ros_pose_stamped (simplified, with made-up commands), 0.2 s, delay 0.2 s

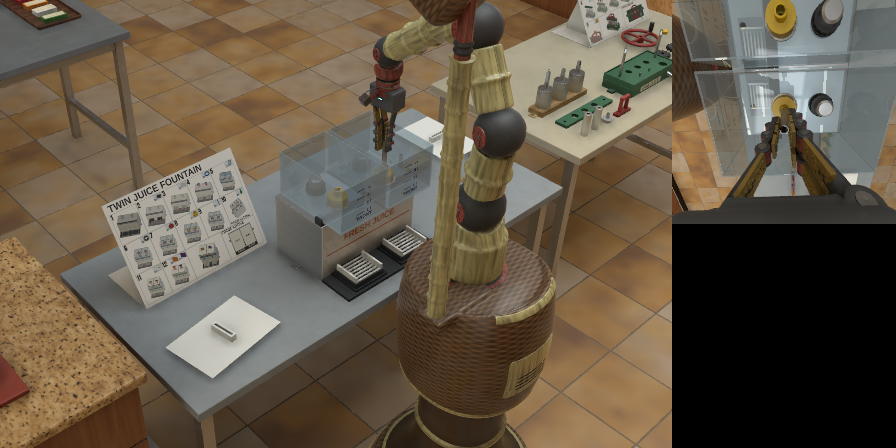R 455 -107 326, 0 0 -100, 100 1 0, 12. Base. Camera -985 1368 1616, 59 -53 -61, -66 -75 1
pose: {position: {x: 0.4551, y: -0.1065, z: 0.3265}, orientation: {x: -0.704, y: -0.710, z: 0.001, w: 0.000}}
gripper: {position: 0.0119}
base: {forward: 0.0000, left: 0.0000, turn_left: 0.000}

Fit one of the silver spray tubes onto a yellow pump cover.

pose: {position: {x: 0.4547, y: -0.1071, z: 0.3176}, orientation: {x: -0.704, y: -0.710, z: 0.001, w: 0.001}}
gripper: {position: 0.0071}
